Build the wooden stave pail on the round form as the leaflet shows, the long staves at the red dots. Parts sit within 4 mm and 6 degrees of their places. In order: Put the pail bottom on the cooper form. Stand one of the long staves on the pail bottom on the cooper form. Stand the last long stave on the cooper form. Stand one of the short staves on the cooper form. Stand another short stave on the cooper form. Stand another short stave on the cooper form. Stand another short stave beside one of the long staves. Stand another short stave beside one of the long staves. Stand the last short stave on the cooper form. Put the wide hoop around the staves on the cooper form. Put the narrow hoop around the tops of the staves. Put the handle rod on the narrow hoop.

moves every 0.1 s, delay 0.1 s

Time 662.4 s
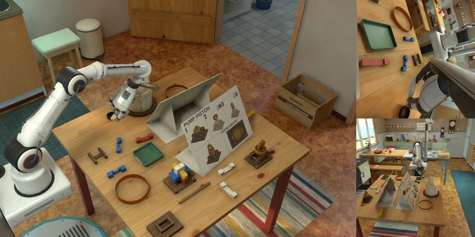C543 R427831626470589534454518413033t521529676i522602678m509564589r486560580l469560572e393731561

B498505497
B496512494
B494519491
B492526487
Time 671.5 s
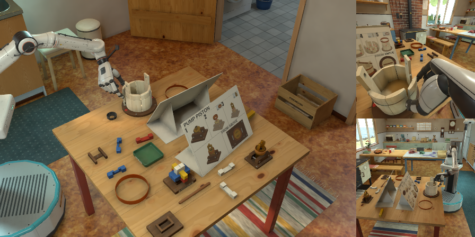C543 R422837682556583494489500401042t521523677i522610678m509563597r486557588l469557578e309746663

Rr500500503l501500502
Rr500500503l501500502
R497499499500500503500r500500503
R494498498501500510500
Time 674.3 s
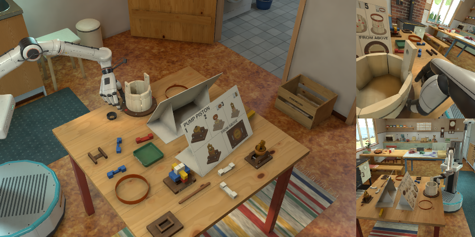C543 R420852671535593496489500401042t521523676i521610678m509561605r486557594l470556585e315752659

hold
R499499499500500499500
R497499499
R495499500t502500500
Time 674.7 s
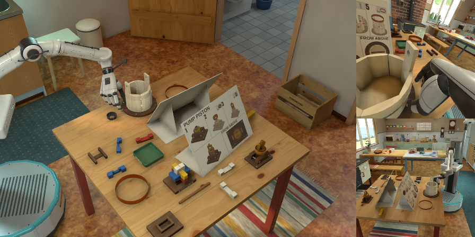C543 R421852671536593496489500401042t520523676i521610678m509561605r486557594l470556585e316752658

R494499500
R494499500
R494498499
R495496499
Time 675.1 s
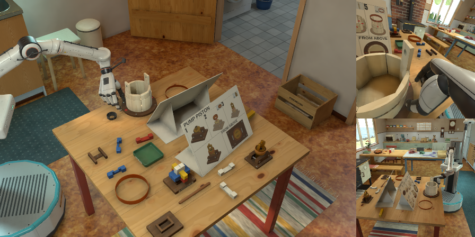C543 R419852671536593496489500401042t522523676i521610678m509561605r486557594l470556585e315751659

R497494499
R497494499
R497494499
R497493499
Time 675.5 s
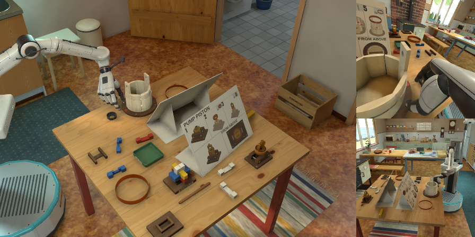C543 R418850671536593496489500401042t522523676i521610678m509561605r486557594l470556585e314748658

R498493499
R498493499
R498494499
R499494499
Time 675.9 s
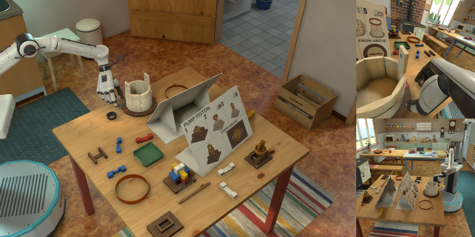C543 R417847672536593496489500401042t522523676i521610678m509561605r486557594l470556585e313746658

R499493499
R498493499
R498493499
R498494499
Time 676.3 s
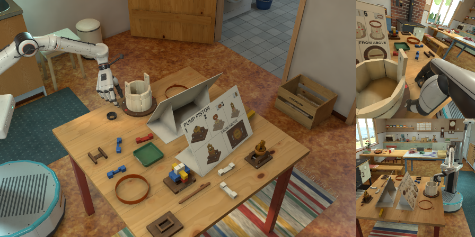C543 R416845672536593496489500401042t522523676i521610678m509561605r486557594l470556585e312745658

R498494499
R498495499t499500500
hold
hold
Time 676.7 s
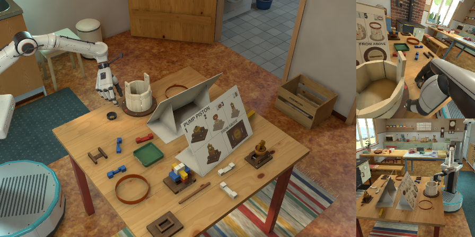C543 R416843672536593496489500401042t521523676i521610678m509561605r486557594l470556585e312743658

hold
R496496494500497503500t500494500i500506500
R491494488500494506500t500489500i500511500
R486490475499490509500t500485500i500515500
R484488462499486513500
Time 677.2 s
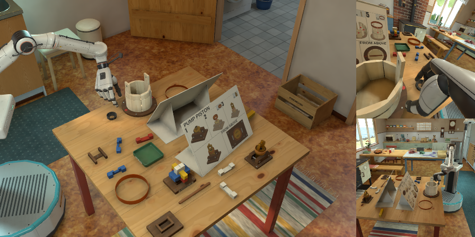C543 R414842669532595497493499400050t521517677i521616678m509561605r486557594l470556585e311740656

R486486446498483516500
R491487435497482517500
R499489431497482515500
R507490430496482512500
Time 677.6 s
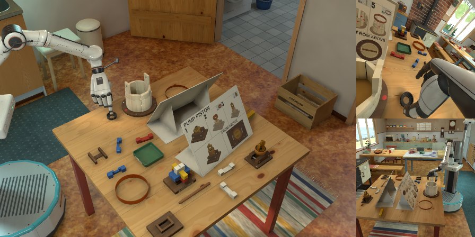C543 R408837648511599500519498402066t521507677i521626678m509561605r486557594l470556585e306726643

R514491431494482510500
R520491431493481509500
R524491433491480508500
R528490434490478507500
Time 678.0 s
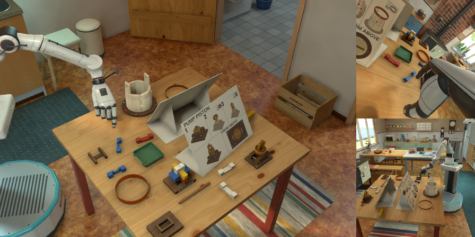C543 R412834617494600493547497412066t521507677i521626678m509561605r486557594l470556585e307722629

R530491437488478506500
R533492438486477506500
R535495440485477506500
R535497441484477506500
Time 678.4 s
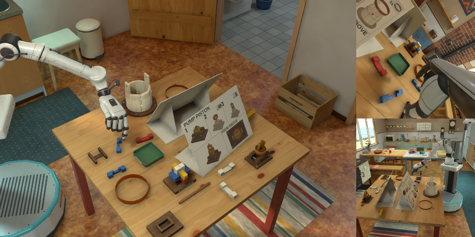C543 R425830587487595473575492434066t521507677i521626678m509561605r486557594l470556585e312726618

R535501441483478507500
R533506441482480507500
R529514440482482507500
R524521439483484507500
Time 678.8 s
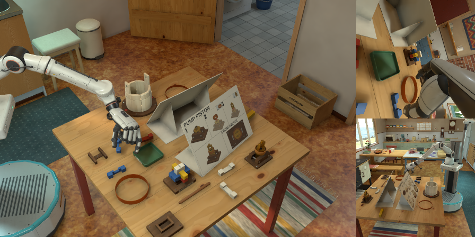C543 R440830559487584447593492464066t521507676i521626678m509561605r486557594l470556585e320737609

R516528442485488506500
R509531449487493505500
R504531461490495503500
R501527474494497501500
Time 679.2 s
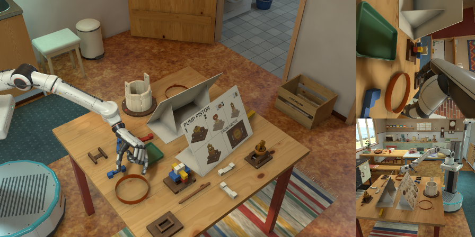C543 R447840533487569428598499482066t521507676i521626678m509561605r486557594l470556585e327755600

R500518487497499500500
R501510497
R501504501
hold
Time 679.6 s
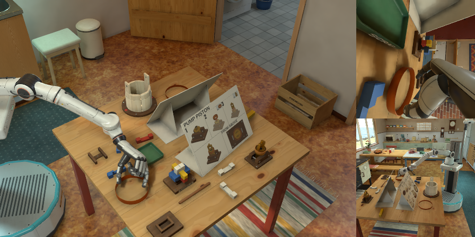C543 R447849525487564425599501484066t521507676i521626678m509561605r486557594l470556585e329764596

R499500501
hold
R499500501
R499503501
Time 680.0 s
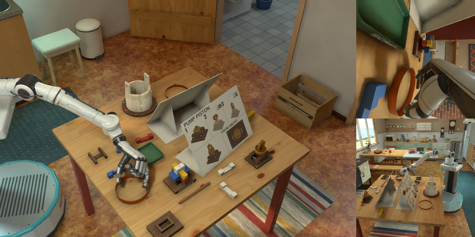C543 R447850525488564424599500484066t521507676i521626678m509561605r486557594l470556585e329764596

R499507502
R499511501499500499500
R500512501
R499512501
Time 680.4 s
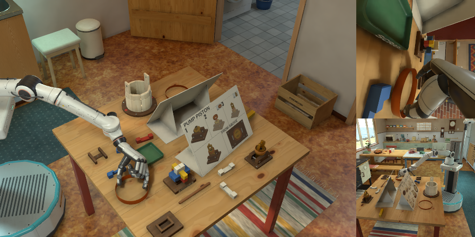C543 R447853526488564424599500484066t521507676i521626678m509561605r486557594l470556585e329766597

R499509501
R499504500
Rt501500500
hold
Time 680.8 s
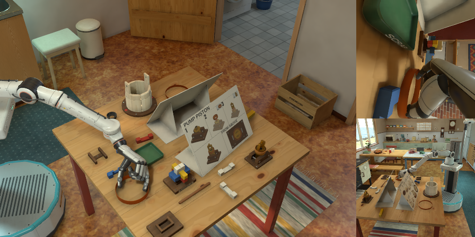C543 R448857526488564424599499484065t520507676i521625678m509561605r486557594l470556585e330769597

hold
R499499500
Rt502499500i501502499
hold
Ri501503499
R499499500i501504500
Rt502498500
hold
Ri500503500
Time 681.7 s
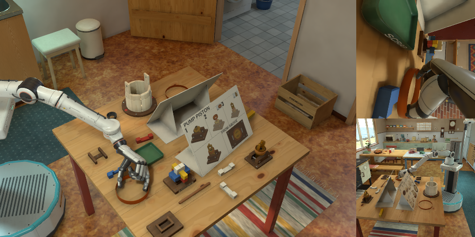C543 R448857525488564424599499485066t521507677i522626678m509561605r486557594l470556585e330769596

Rt502496500i500505500
R499501501t502490500i500512499
Rt502482500i501519499
Rt502475498i501522498
R499502501t503472494i501525494
Rt504473492i501525492
R498502501t505472491i502526491
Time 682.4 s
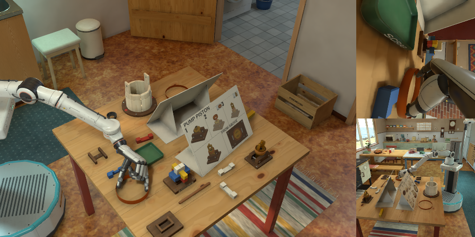C543 R448856525489564424599499485076t520501679i522634680m509561605r486557594l470556585e330769596

Rt505470491
Rt507470491i502528491
Rt506469492
Rt507469491i502527492
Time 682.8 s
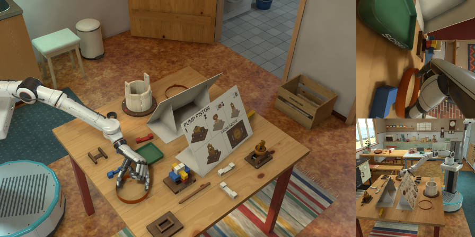C543 R448856525489564424599499485076t521500677i521634679m509561605r486557594l470556585e330769596

Rt508468491i503527492
Rt507468490i503526492
Rt508467490
hold
Rt509467490i503527493
Rt507467490
Rt505467489i503527493
Rt504467489i503526493
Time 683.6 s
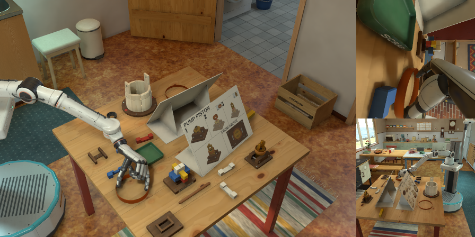C543 R448855525489564424599499485078t524497678i522631679m509561605r486557594l470556585e330769596

Rt503467489
Rt503466489
Rt502466488i503527493
hold
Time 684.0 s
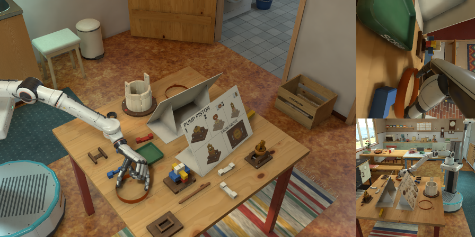C543 R448855525489564424599498485078t523497677i522631679m509561605r486557594l470556585e330769597

Rt502466488
Rt503465488
Rt502465488i503528492
Rt500465488
hold
Ri503529492
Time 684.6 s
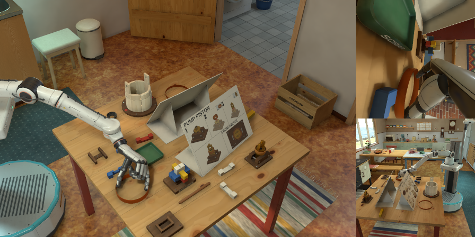C543 R449856526490564424599497484079t522496677i522630680m509561605r486557594l470556585e330769597

Rt501465487
Rt501465487i503530492
hold
Rt499465487
Rt502464487i503531491
hold
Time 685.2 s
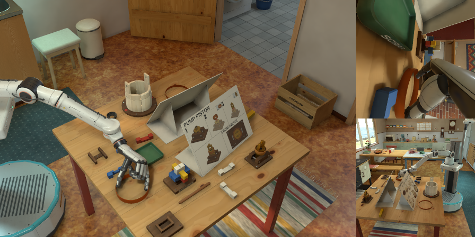C543 R449856526490564424599497485079t522496677i522630680m509561605r486557594l470556585e330768597

Rt502465488i503532491
Ri504533490
Rt501467488
Rt501466487i504533490
hold
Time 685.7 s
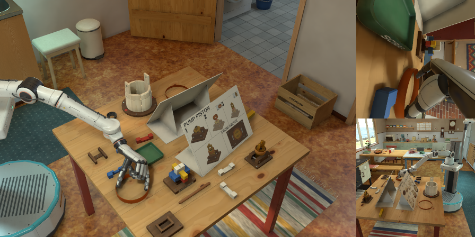C543 R448856526490564424599497484079t522496678i522630680m509561605r486557594l470556585e330769597

hold
Rt501466488
hold
Rt501467489
Rt501468489
Rt501468490
Rt501469490
Rt501470490
Rt501470490
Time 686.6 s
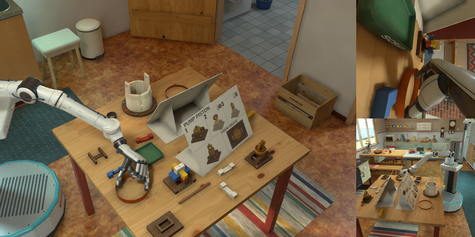C543 R448855526489564424599498484078t522498677i522632679m509561605r486557594l470556585e330769597

Rt501470491
Rt501471491
hold
Rt501472491
hold
hold
Rt501473492
hold
Ri503530491
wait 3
R497502500
R497497500
R498489500t501472492
R498482500500499501500
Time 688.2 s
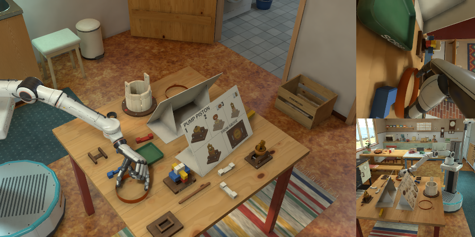C543 R448855526489564424599498484077t524499677i523633679m509561605r486557594l470556585e330768597

R499480500i500528491
R499486501
R499493501i499528492
Ri498527492
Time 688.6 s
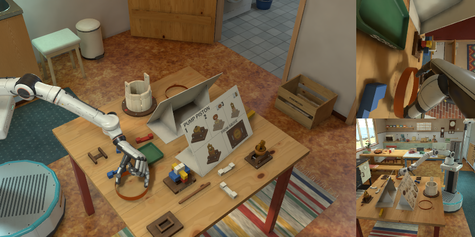C543 R448849526489564424599499485077t525499678i525633679m509561605r486557594l470556585e329763597

Ri497526492
Ri497526492
Ri497526492
Ri497526492
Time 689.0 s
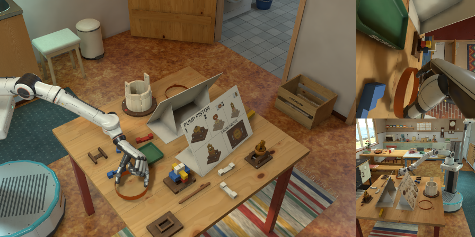C543 R448849526489564424599499485077t525498678i523632679m509561605r486557594l470556585e329763597

hold
hold
Ri498525493
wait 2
Ri499524494
hold
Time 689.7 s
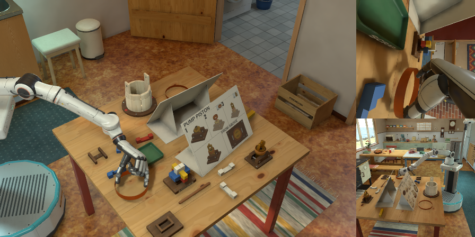C543 R448849526489564424599499485077t525498678i522632679m509561605r486557594l470556585e329763597

hold
Ri499523493
Ri499525493
hold
hold
